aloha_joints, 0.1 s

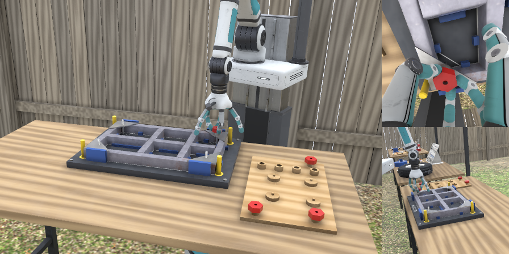R joints -9 23 141 1 16 142, 378 54 68, 0 0 -100, -68 -73 0, 31, tips 0 -23 145, 89 -29 145, 19 14 145, -5 24 145, -89 -29 145. Torso joints 796. Base. Camera 1562 786 597, -76 -55 -35, -59 80 2
[-0.162, 0.404, 2.462, 0.012, 0.278, 2.471, 0.20, 0.000, -0.023, 0.145, 0.089, -0.029, 0.145, 0.019, 0.014, 0.145, -0.005, 0.024, 0.145, -0.089, -0.029, 0.145, 0.796, 0.000, 0.000, 0.000]

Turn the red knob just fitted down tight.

[-0.164, 0.402, 2.463, 0.010, 0.279, 2.697, 0.10, 0.001, 0.004, 0.127, 0.090, -0.029, 0.145, -0.007, 0.001, 0.129, -0.002, -0.007, 0.128, -0.089, -0.029, 0.145, 0.797, 0.000, 0.000, 0.000]
